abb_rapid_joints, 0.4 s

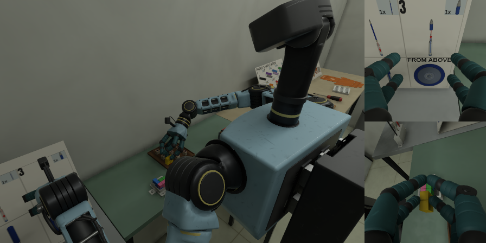R joints 78 27 -96 84 137 -54 33, 433 72 129, -32 77 -56, 94 16 -31, 0, tips 19 -4 131, 19 9 130, -19 13 131, -19 -16 131. L joints -30 29 57 140 56 -77 89, 385 471 215, 78 11 -61, 13 -99 -1, 71, tips 19 44 131, 19 -43 131, -19 -44 131, -19 44 131. Torso joints 749. Base. Camera -145 440 688, 68 -52 -51, -60 -80 2
T_ROB_R: MoveAbsJ [78.0,26.9,-95.6,83.6,136.8,-53.8,32.6], vmax, fine, tool0;
T_ROB_R: g_MoveTo 0.0;
T_ROB_R: Set_thumb [18.6,-4.3,130.5];
T_ROB_R: Set_index [18.6,9.1,130.1];
T_ROB_R: Set_middle [-18.6,13.1,130.8];
T_ROB_R: Set_ring [-18.6,-15.5,130.8];
T_ROB_L: MoveAbsJ [-29.7,28.8,56.9,139.7,56.3,-76.7,89.0], vmax, fine, tool0;
T_ROB_L: g_MoveTo 71.1;
T_ROB_L: Set_thumb [18.6,44.0,131.3];
T_ROB_L: Set_index [18.6,-43.3,130.8];
T_ROB_L: Set_middle [-18.6,-43.6,130.7];
T_ROB_L: Set_ring [-18.6,43.5,130.7];
Set_torso [748.8];
Set_base [0.0,0.0,0.0];

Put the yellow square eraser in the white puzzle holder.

T_ROB_R: MoveAbsJ [74.0,18.9,-96.9,79.3,133.3,-46.0,35.0], vmax, fine, tool0;
T_ROB_R: Set_thumb [18.6,-2.8,129.8];
T_ROB_R: Set_index [18.6,5.9,128.8];
T_ROB_R: Set_middle [-18.6,8.8,129.3];
T_ROB_R: Set_ring [-18.6,-10.5,129.3];
T_ROB_L: MoveAbsJ [-29.7,28.7,56.9,139.8,56.3,-76.6,89.0], vmax, fine, tool0;
T_ROB_L: g_MoveTo 71.4;
T_ROB_L: Set_thumb [18.6,44.2,131.3];
T_ROB_L: Set_index [18.6,-43.6,130.8];
T_ROB_L: Set_middle [-18.6,-44.0,130.7];
T_ROB_L: Set_ring [-18.6,43.9,130.7];
Set_base [0.0,-0.1,0.0];
